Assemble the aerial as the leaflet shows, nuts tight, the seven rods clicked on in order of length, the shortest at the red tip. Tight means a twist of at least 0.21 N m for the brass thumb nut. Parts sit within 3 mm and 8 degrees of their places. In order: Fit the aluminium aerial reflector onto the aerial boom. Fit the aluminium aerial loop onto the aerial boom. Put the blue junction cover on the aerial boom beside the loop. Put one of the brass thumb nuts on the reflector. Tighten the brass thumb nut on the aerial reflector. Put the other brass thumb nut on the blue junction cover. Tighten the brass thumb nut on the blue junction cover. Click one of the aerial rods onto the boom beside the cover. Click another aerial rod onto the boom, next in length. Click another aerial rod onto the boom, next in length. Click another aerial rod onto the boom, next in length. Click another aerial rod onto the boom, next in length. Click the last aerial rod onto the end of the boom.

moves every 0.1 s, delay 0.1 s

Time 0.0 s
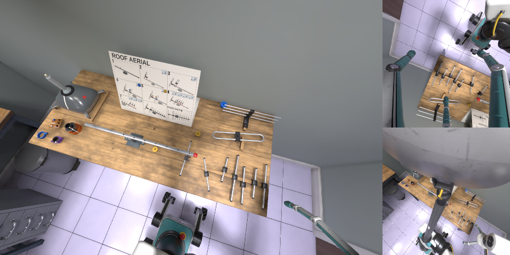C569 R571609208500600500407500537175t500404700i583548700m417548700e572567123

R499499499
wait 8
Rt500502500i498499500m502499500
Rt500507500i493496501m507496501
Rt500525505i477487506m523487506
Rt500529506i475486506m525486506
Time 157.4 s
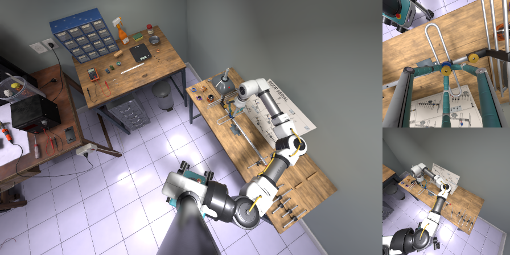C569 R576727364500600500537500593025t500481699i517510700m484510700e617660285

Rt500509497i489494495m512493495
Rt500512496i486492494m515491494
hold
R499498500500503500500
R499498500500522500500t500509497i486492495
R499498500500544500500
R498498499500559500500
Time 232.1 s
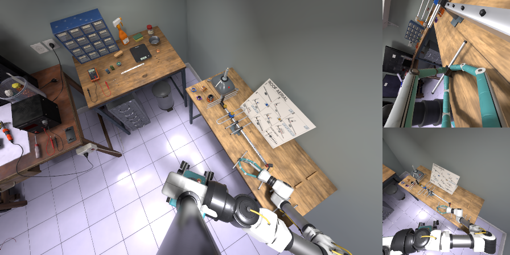C569 R587750282434541564529591472015t500494698i516510699m486509699e630654174

Rt500499500i501500500m499500500
Rt500499500i501500500m499500500
Rt500499500i501501500m499500500
Rt500498500i501501500m498501500
Rt500492500i505503500m495502500
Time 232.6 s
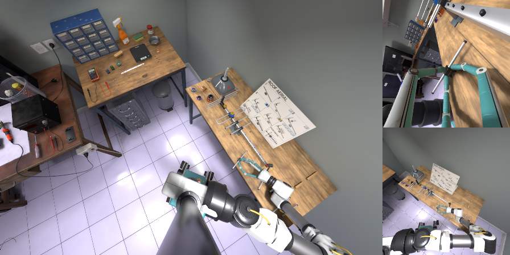C569 R587750282434541564529591472020t500491698i518511699m484511699e630654174

Rt500486501i508504500m492504500
Rt500488501i505503500m494502500
Rt500493501i501500500m498500500
R500498499i498498500m502498500
R505495494i497498500e498493497
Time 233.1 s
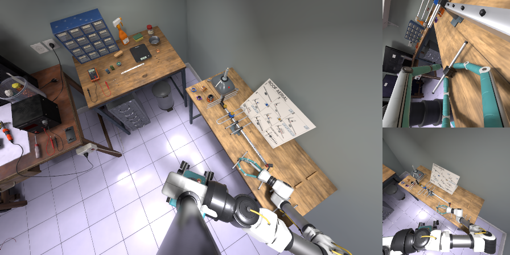C569 R587750282434541564529591472040t500477699i524514699m476513699e630654174

R511492488e497488495
R514490485e496488493
R513490485e494493490
R508492491e496495493
hold
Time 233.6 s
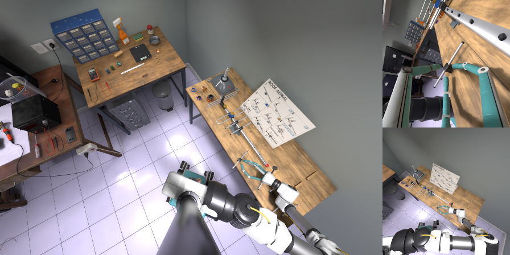C569 R592748277434541564529591472036t500476699i522513699m479512699e628651171

R500498499
hold
hold
hold
R500499501 B499500500
R502499504 B496501500
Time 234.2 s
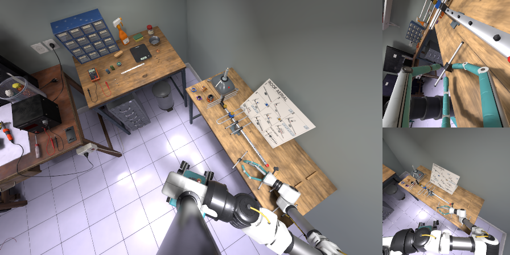C569 R593747277434541564529591472036t500476699i522512699m479512699e628650170

R503499507 B493502500
R504498509 B490502500
R506498512 B488502500
R508498513 B486503501
R509499514 B486503501
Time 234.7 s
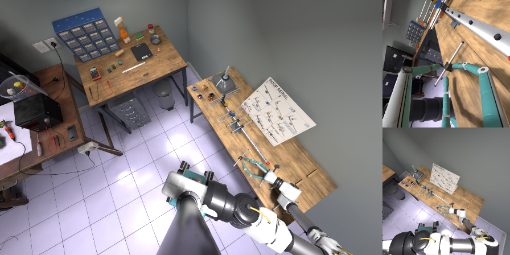C569 R595747280434541563529591472036t500476699i522512699m479512699e629651173

R508499514 B486503500
R507499514 B487503500
R507499512 B487503500
R506498511 B489502500
R504498508 B492501500
